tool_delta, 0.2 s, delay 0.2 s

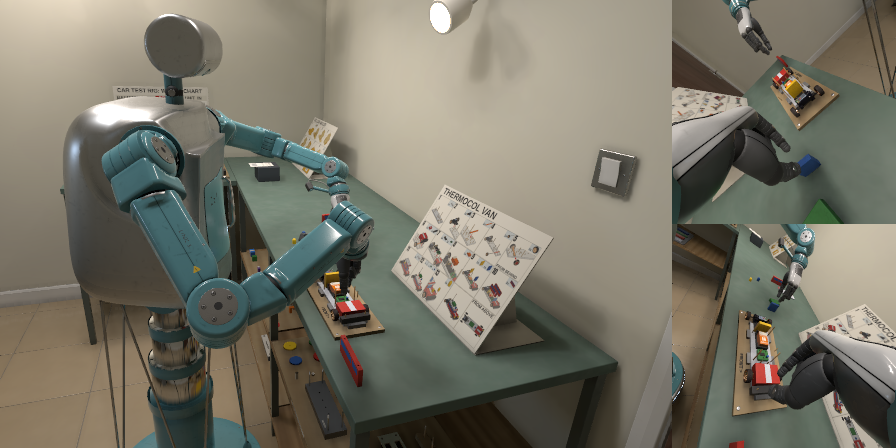R 41 474 884, -6 100 6, 29 -4 96, 7, tips 15 31 124, 16 63 125, 6 43 74. L 31 522 1266, 0 100 0, -33 0 94, 11, tips 15 -28 125, 16 -64 125, 6 -44 74. Base. Camera 600, 1 35 94, 100 -4 0

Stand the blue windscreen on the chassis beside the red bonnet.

R463426497502493531499t500500500i500500500m500500500 L500500500500500500501t500500500i500499500m500500500 B500500500
